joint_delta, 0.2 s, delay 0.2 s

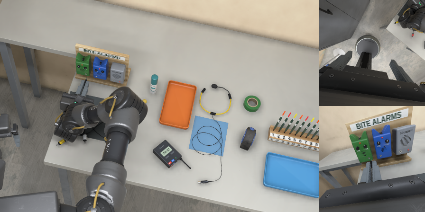R joints 84 24 -132 93 -24 -89 -22, 689 -283 52, 92 -36 -14, -36 -93 0, 6. L joints 140 1 -85 111 -72 47 -150, 317 -18 375, 0 0 -100, 0 -100 0, 110. Torso joints 685. Camera -370 -240 1686, 49 -16 -86, -17 -98 8

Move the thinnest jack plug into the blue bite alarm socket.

R530513436516511513541495 L500501500500500500499500
